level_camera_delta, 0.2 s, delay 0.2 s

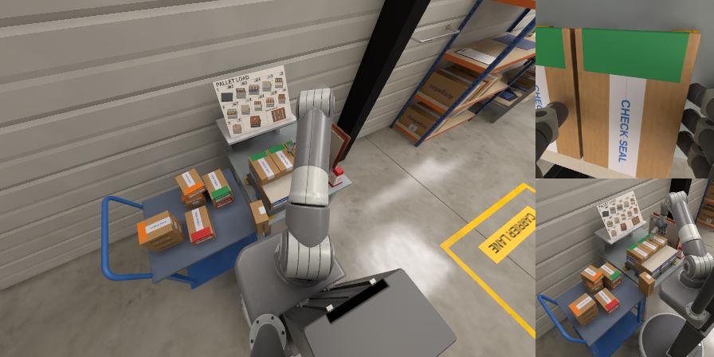R 192 765 741, -25 96 -13, 85 29 43, 125, tips 0 -75 176, 30 73 178, 0 74 178, -30 73 178. Base. Camera 1002, 0 82 57, 100 0 0

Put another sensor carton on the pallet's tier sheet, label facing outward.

R497460495499502499513t500493500i500506500m500505500r500507500 B500500500
